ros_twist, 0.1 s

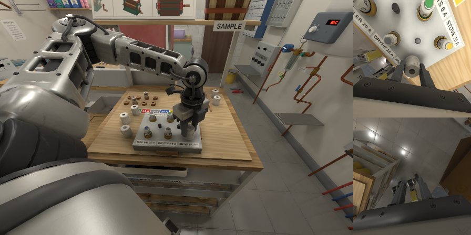R 405 -276 145, 0 0 -100, -24 -97 0, 32. L 364 193 82, 0 0 -100, 97 -26 0, 36. Base. Head 38 41. Camera 107 52 400, 59 46 -66, 61 -79 0

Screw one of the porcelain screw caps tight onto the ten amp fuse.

right_twist: {linear: {x: 0.000, y: 0.000, z: 0.000}, angular: {x: 0.00, y: 0.00, z: 0.00}}
right_gripper: {position: 0.032}
left_twist: {linear: {x: 0.004, y: 0.001, z: -0.004}, angular: {x: 0.00, y: 0.00, z: -2.22}}
left_gripper: {position: 0.030}
cmd_vel: {linear: {x: 0.000, y: 0.000}, angular: {z: 0.00}}
head: {pan: 0.00, tilt: 0.00}
